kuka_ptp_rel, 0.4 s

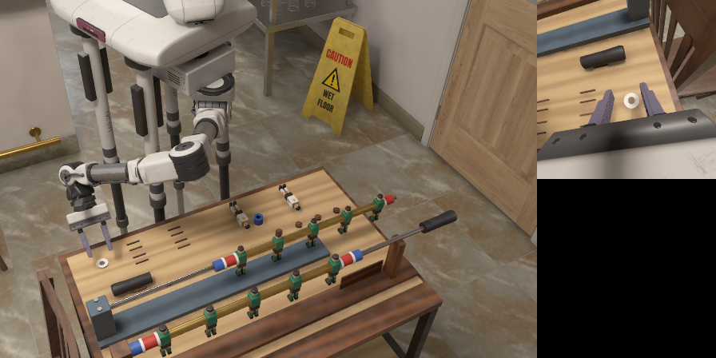R joints 49 106 106 111 111 103 -138, 296 -510 77, 67 -24 -71, -34 -94 0, 46. Torso joints 587. Base. Camera 1338 -1047 1371, -47 57 -68, 75 66 4

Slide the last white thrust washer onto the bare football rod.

PTP_REL {A1 0.20, A2 -0.21, A3 0.20, A4 -0.19, A5 0.16, A6 -0.06, A7 -0.08}
